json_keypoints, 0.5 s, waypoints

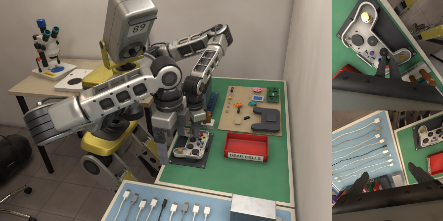R 354 -317 247, 0 0 -100, 0 100 0, 110. L 304 -5 41, 0 0 -100, -64 77 0, 11. Base. Camera 607 -848 738, -37 75 -54, 92 39 -9
{"right": {"points": [353.5, -317.3, 367.1, 353.5, -382.3, 247.1, 353.5, -252.3, 247.2]}, "left": {"points": [304.0, -4.2, 161.4, 293.9, 7.4, 41.4, 314.0, -16.6, 41.5]}, "base": [0.0, 0.0, 0.000]}

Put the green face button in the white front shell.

{"right": {"points": [353.6, -317.5, 367.0, 353.6, -382.5, 247.0, 353.7, -252.5, 247.0]}, "left": {"points": [303.8, -4.4, 160.4, 289.1, 13.1, 40.4, 318.8, -22.4, 40.5]}}
